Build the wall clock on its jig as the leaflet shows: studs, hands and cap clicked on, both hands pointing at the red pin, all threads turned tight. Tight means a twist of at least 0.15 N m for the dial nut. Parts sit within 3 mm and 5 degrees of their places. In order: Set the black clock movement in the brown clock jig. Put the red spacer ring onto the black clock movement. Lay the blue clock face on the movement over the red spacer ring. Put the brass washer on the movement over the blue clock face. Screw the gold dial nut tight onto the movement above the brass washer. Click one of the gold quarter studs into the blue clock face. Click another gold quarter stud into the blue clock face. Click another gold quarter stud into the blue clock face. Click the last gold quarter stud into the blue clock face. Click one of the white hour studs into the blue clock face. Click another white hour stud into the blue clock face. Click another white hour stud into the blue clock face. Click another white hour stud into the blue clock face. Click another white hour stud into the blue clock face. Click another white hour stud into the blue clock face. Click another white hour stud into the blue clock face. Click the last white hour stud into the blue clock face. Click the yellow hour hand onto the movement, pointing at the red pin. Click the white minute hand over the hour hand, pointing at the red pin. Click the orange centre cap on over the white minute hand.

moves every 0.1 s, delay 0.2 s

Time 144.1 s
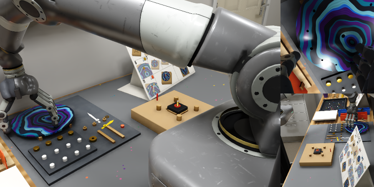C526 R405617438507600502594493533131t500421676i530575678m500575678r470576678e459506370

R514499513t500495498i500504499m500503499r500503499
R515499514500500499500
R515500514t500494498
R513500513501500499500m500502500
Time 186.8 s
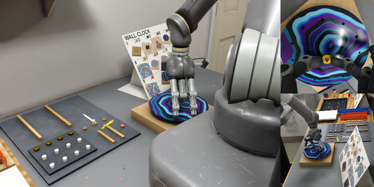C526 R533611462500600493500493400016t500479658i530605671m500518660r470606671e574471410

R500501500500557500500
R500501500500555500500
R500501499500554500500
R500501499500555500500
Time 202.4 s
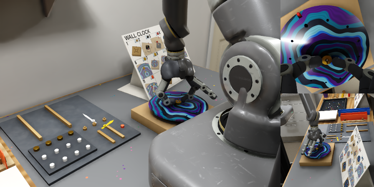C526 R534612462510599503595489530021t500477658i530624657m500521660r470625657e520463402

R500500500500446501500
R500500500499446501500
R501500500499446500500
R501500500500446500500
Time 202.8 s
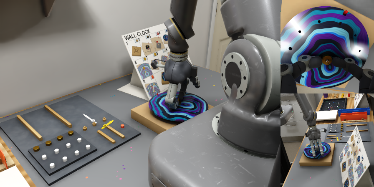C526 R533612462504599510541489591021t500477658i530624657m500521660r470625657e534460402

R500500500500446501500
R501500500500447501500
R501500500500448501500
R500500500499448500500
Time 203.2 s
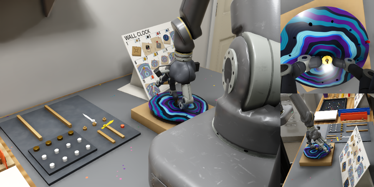C526 R533611462496599510460490591021t500477657i530624657m500521660r470625657e549459404

R500500500499448500500
R500501500499449501500
R501501500500449501500
R500500500500448500500
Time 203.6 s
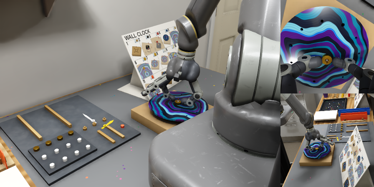C526 R533611462491600504406490534021t500477657i530624657m500521660r470625657e565463405

R499500501500448500500e523516507
R499501500500448500500
R501501500500449500500
R500500500500449500500
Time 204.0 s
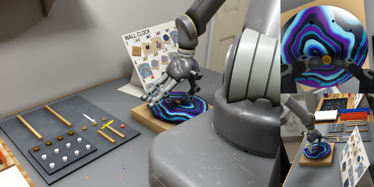C526 R533611462491599496411490456021t500477657i530624657m500521660r470625657e576469408

R499500500500448500500
R500500500500447499500
R500500500500447499500
R499500500500455500500
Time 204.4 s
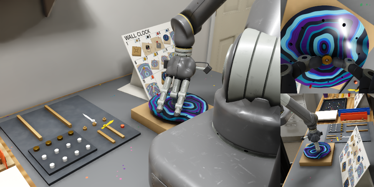C526 R534611461496599490469490405021t500477657i530624657m500521660r470625657e581475411

R499500500500473500500
R500500500500488499500e501503502
R500500499500493499500
R500500500500493500500
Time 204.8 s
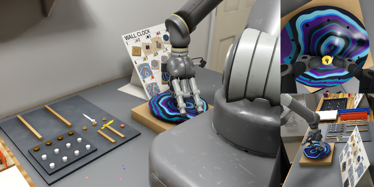C526 R534611462502599490524490403021t500477657i530624657m500521660r470625657e581477413

R500500500500492500500
R500500500500492500500
R500500499500492500500e509507501
R499502497499492500500e527524504
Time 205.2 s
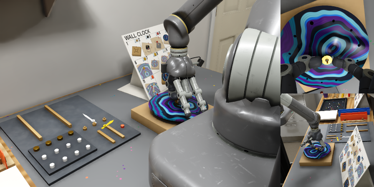C526 R534612462504599491535490407021t500477657i530624657m500521660r470625657e581478413

R500502498499492500500t500501500m500498500e544544506
R501499501t500500501m500495500e537538503
R501499502501499500500e517518500
Rm500495500
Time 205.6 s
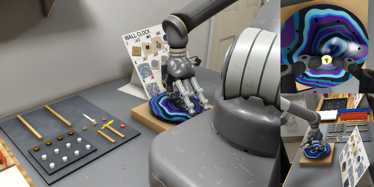C526 R534612461505599490546489412020t500476657i530624657m500520660r470625657e592488414

Rt500501499m500499499
Rt500503499i500498502m500496498r500496504
R500501500500501500500t500503498i500493506r500493506
R500500500500512500500t500503499i500491507m500495498r500493506
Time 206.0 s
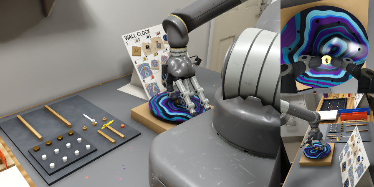C526 R534611462505599491546490412018t500477658i530624657m500517660r470625657e597492414

R500500500500527500500i500491507r500492506
R500501500500540500500i500493505r500492506
R500501499500547500500i500492505r500492506e492484496
R500501499499550500500i500493505r500492505e474465494
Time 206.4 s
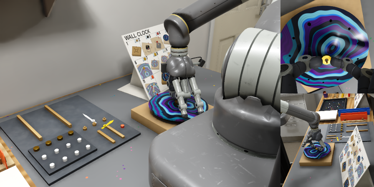C526 R534611462502599490520490403016t500478657i530615665m500517660r470616664e597492414

R499501499499552500500i500493504r500494504e460456492
R500501500500554500500i500494503r500496503e458459491
R500501500501554500500i500496502r500496502e466469491
R500500500500553500500i500496502r500498501
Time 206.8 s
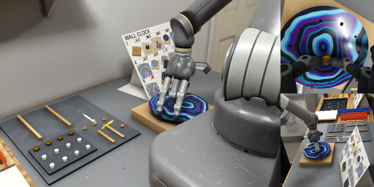C526 R533611461495599491446489417016t500478657i530606671m500517660r470607670e587480412

R501500500500552500500
R501501500500551500500r500498501
R500501500500552500500i500498501
R500501500500552500500
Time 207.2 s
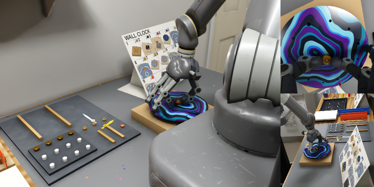C526 R533611462490599498402490482016t500478657i530601673m500517660r470604672e576469408

R500501500500552500500r500498501
R501501500500552500500
R501501500500552500500
R501501499500553500500
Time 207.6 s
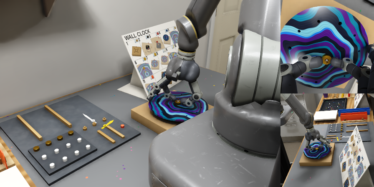C526 R533611462492599507425489565016t500478657i530600674m500517660r470602673e561462405

R500501499500553500500
R500501499500554500500
R500501499499555499500r500499500
R500501499499555499500
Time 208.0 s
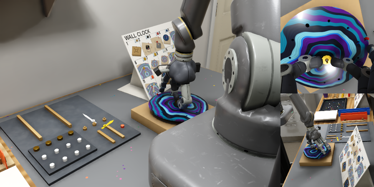C526 R533611462498599511486489598016t500478657i530600674m500517660r470601673e550459403

R500501499500555499500r500499500
R500501499500554500500
R500501499500554500500
R500501500500554499500e472509501
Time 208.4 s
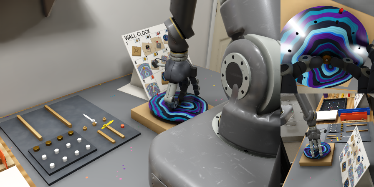C526 R534611462507599508565490575016t500478657i530600674m500517660r470600674e533460402

R500501500500555499500
R500501500500555500500
R500501500500554500500
R500501500500554500500
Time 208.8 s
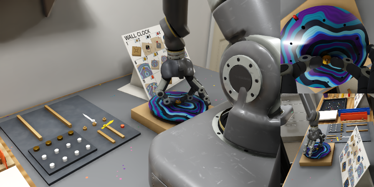C526 R534611462510599500599490501016t500478657i530600674m500517660r470600674e521463402

R500501500500554500500
R500501500500554500500
R500501500499554500500e486512503
R500501500499555500500t500503499m500494497
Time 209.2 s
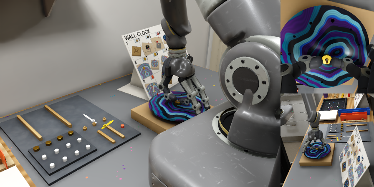C526 R534611461507600493568490427016t500478657i530600674m500517660r470600674e511468403

R501501500500555499500
R501501500500550499500
R500501500500531500500
hold
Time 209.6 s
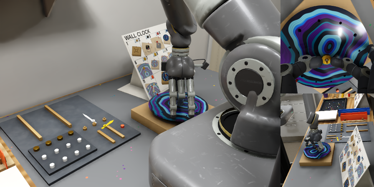C526 R533611461499599490491490401016t500478657i530600674m500517660r470600674e505474404

hold
hold
R501501500500516500500e499501501
R501501500500530500500t500502500m500496498
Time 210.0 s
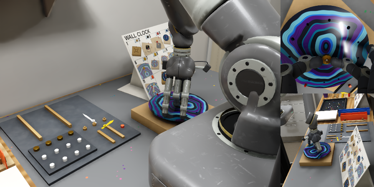C526 R533612462497599490473490404016t500478657i530600674m500517660r470600674e502476404

R501501500500521500500t500501500m500498500
Rt500499500m500501500
Rt500497500m500502500
hold
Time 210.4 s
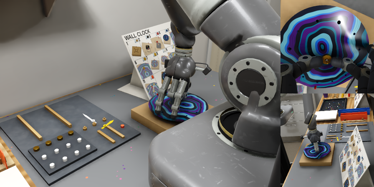C526 R533611462494599492447490416016t500478658i530600674m500517660r470600674e501476404

R500500500500500500500t500499500
R500500500m500501500
Ri500506497m500502500r500506497
Ri500514491r500514492
Ri500518489r500516490
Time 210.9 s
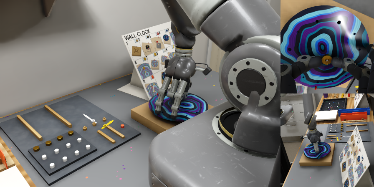C526 R533612462494599492447490416020t500476657i530600674m500519660r470600674e501477404

Ri500515490r500515489
R500500500500497500500i500511492r500512491
R500500500500484500500
R500500500500468500500i500504496r500504496
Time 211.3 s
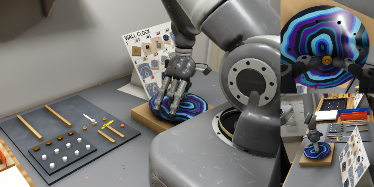C526 R533612462494599492447490416021t500476657i530618663m500521660r470616664e501477404

R500500500500455500500
R500500500500448500500i500504496r500501499
R500500499500446500500i500503497r500505496e515489499
R499499500500446500500r500505496
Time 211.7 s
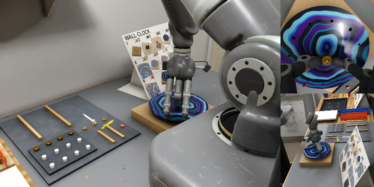C526 R534612462498599490488490401021t500476657i530621660m500521660r470621660e504474404

R500499500500446499500
R500500499500446499500i500503497
R499500499500446500500
R500500500500446500500i500503497
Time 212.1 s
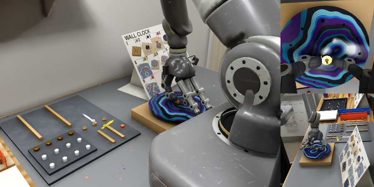C526 R534612462508599493573489432021t500476657i530620661m500521660r470624658e511469403

R500500500500446500500i500503497e524488498
R500500500500446500500i500503497
R501499500500446500500i500507494
R500499500500446500500
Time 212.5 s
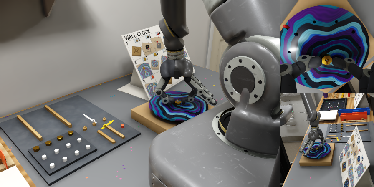C526 R534612462511599500599489499021t500476657i530618663m500521660r470623658e518465402

R500500499500446500500i500508493
R501500500499446501500i500503497
R501500500499446501500
R500500500500446500500
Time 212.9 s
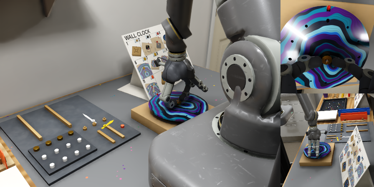C526 R534612462508599508567489574021t500476657i530624657m500521660r470623658e530461402

R500500500500446500500
R500500500500446501500
R501500500499447501500
R501500500499448501500
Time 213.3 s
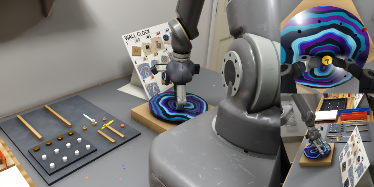C526 R533612462499599510479490597021t500476657i530625657m500521660r470623658e549460404

R500500500500449501500e540510506
R500500500500449500500
R501500500500448500500
R500501500499448500500
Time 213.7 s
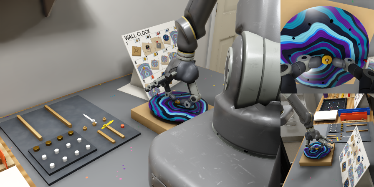C526 R533612462492599507421490560021t500476657i530625657m500521660r470623658e562462405

R500501500499448500500
R500500501500448500500
R500500500500448501500
R500500500499449500500
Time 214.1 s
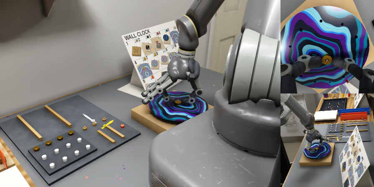C526 R533612462490600499402490485021t500476657i530625657m500521660r470623658e574468408

R500501500500449500500
R499500500500448500500
R500500500500447500500e505511507
R500500500500447499500
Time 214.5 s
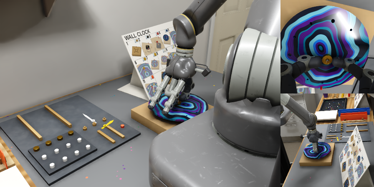C526 R533612462494599492442490419021t500476657i530625657m500521660r470623658e580474411

R500500500500455499500
R498500500500473500500
R499500499500487500500
R500500500500492500500
